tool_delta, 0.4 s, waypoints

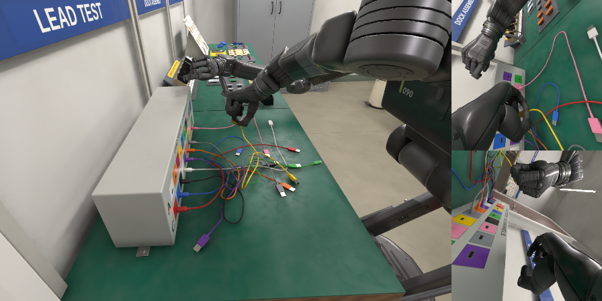R -138 232 753, -89 6 -45, 41 -32 -86, 10, tips 17 29 107, 18 65 108, 6 44 74, -10 41 66, -22 39 59. L 27 340 630, -34 91 -23, 56 0 -83, 0, tips 17 -40 107, 19 -51 108, 7 -45 63, -10 -43 56, -22 -42 51. Base. Camera 431, -1 56 83, 100 2 0

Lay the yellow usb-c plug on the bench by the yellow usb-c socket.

R500501501t500500500i500499500m500500500r500500500l500500500 L504458510512501527500t506469472i507527473m500500500r500501500l500500500 B500501500
